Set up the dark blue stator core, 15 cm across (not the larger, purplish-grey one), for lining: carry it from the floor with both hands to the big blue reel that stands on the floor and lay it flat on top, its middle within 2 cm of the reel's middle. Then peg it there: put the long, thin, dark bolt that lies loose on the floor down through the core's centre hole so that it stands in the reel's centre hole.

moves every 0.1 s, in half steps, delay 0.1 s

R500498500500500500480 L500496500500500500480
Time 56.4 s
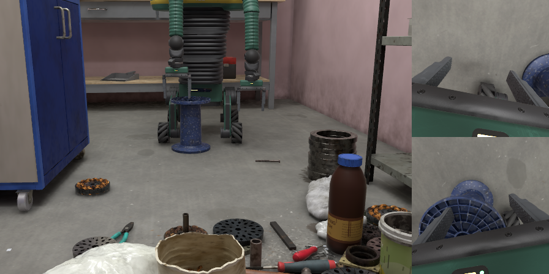C513 R464571764500600500400500503108e462427785 L558587767500600500400500503110e555443787

R500494500500498500500 L500494500500502500500
R500490500500494500500 L497488501500504500500
R500480500498486499500 L496480500500510500500
R502472501498478499500 L496470500497516501500
R503464499499470497500 L493460501497522501500
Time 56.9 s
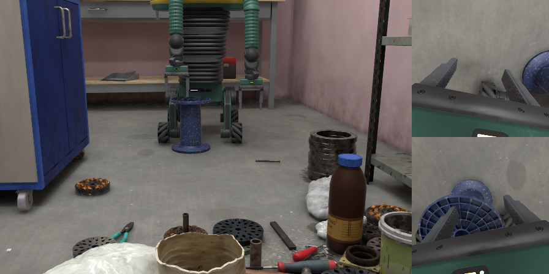C513 R465567764500600499400500493090e462423784 L557584767500600500400500510090e555439785

R504458497499466497500 L493454501499524502500
R504456497499464497500 L494452499499526502500
R503456499498462499500 L494452499499528502500
R503454499498462499500 L491450500500528500500
R503454499498464499500 L491450500500526500500
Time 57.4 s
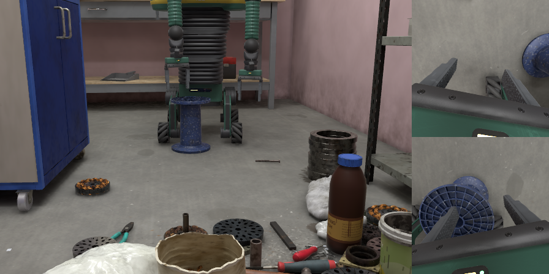C513 R466555763502600498410501457090e459412782 L555571767498600498407499536090e556426781

R503456499501464498500 L493452501499526502500
R504456500501462498500 L493452501499528502500
R504454497499462497500 L492452498497528501500
R503454499498464499500 L492450498497528501500
R505460498498464499500 L488454501499526502500
